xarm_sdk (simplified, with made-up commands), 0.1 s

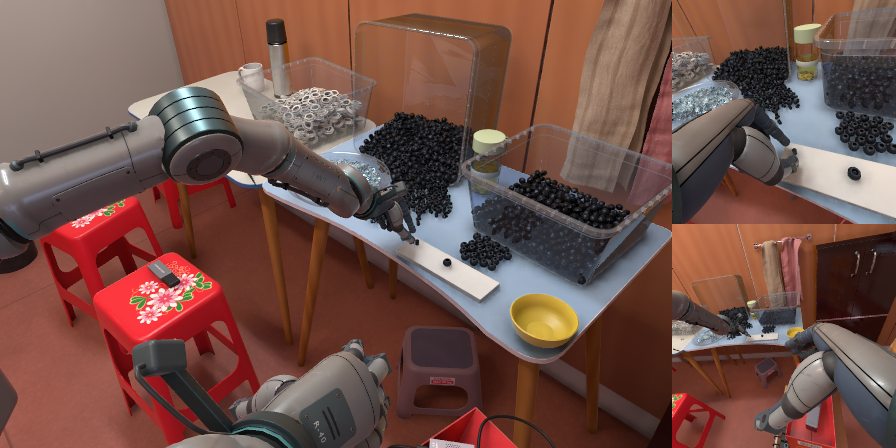R 450 37 309, -28 67 -69, 91 41 3, 93, tips 15 -10 122, 21 103 119, 4 105 123, -13 105 119, -28 101 98. L 645 576 48, 48 -12 -87, -25 -97 0, 3, tips 15 -31 122, 16 -63 122, 6 -36 87, -9 -31 79, -18 -32 71. Camera 484 -259 686, 1 81 -58, 100 -6 -6
right.set_servo_cartesian([450.2, 36.6, 308.7, 177.8, -46.2, 115.6])
right.set_gripper_position(850)
right.move_thumb(14.8, -9.7, 122.0)
right.move_index(21.3, 103.4, 119.1)
right.move_middle(3.9, 105.1, 122.9)
right.move_ring(-12.6, 105.4, 119.5)
right.move_little(-28.4, 101.5, 98.4)
left.set_servo_cartesian([645.4, 576.0, 47.9, -179.8, -29.7, -14.4])
left.set_gripper_position(30)
left.move_thumb(15.0, -31.4, 122.3)
left.move_index(16.1, -63.1, 122.4)
left.move_middle(6.4, -36.3, 86.6)
left.move_ring(-8.8, -31.4, 78.6)
left.move_little(-18.3, -32.2, 70.5)

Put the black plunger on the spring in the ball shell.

right.set_servo_cartesian([450.4, 36.4, 308.6, 177.7, -46.2, 115.6])
left.set_servo_cartesian([644.0, 577.4, 43.9, -179.7, -29.8, -13.7])
left.move_thumb(15.2, -31.3, 122.3)
left.move_index(16.0, -63.2, 122.9)
left.move_middle(6.4, -36.5, 86.2)
left.move_ring(-8.6, -31.6, 77.3)
left.move_little(-17.9, -32.4, 71.1)
